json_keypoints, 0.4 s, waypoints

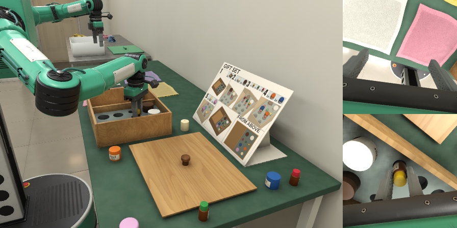R 500 -338 103, 0 -1 -100, -71 -71 0, 25. L 449 330 280, 0 0 -100, 17 -99 0, 110. Base. Camera 273 -1268 544, 34 84 -42, 93 -37 1
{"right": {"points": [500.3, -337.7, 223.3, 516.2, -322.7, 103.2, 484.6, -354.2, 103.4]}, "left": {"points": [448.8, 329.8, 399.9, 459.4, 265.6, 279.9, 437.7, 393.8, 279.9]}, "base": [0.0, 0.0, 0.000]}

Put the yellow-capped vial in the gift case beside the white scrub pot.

{"right": {"points": [500.1, -337.9, 213.3, 507.3, -331.4, 93.2, 493.2, -345.5, 93.3]}, "left": {"points": [448.7, 329.8, 400.0, 459.2, 265.5, 280.0, 437.6, 393.7, 279.9]}}
